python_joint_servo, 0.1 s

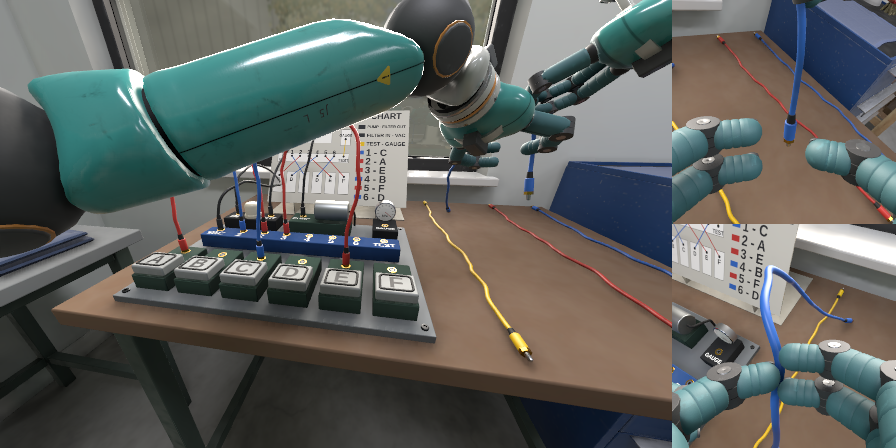R joints 49 69 -15 103 -109 62 -78, 603 -308 282, 74 32 -59, 39 -92 -2, 0, tips 0 -11 130, 12 6 131, -12 3 131. L joints 73 9 -49 81 -141 45 -54, 539 -255 217, 47 -78 -41, -76 -60 26, 25, tips 0 21 130, 12 -21 131, -12 -20 130. Torso joints 480. Base. Head 0 23. Camera 201 0 251, 92 0 -39, 0 -100 0
right.servo_j([0.847, 1.206, -0.269, 1.792, -1.898, 1.078, -1.356])
right.gripper.move(0.000)
right.move_thumb(0.000, -0.011, 0.130)
right.move_index(0.012, 0.006, 0.131)
right.move_middle(-0.012, 0.003, 0.131)
left.servo_j([1.278, 0.154, -0.848, 1.421, -2.458, 0.791, -0.949])
left.gripper.move(0.025)
left.move_thumb(0.000, 0.021, 0.130)
left.move_index(0.012, -0.021, 0.131)
left.move_middle(-0.012, -0.020, 0.130)
torso.move(0.480)
base.move(0.000, 0.000, 0.000)
head.move(0.000, 0.402)

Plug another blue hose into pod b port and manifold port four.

right.servo_j([0.844, 1.206, -0.268, 1.793, -1.897, 1.076, -1.356])
right.move_thumb(0.000, -0.005, 0.126)
right.move_index(0.012, -0.001, 0.128)
right.move_middle(-0.012, -0.002, 0.128)
left.servo_j([1.278, 0.155, -0.847, 1.423, -2.458, 0.793, -0.948])
left.gripper.move(0.024)
left.move_thumb(0.000, 0.021, 0.129)
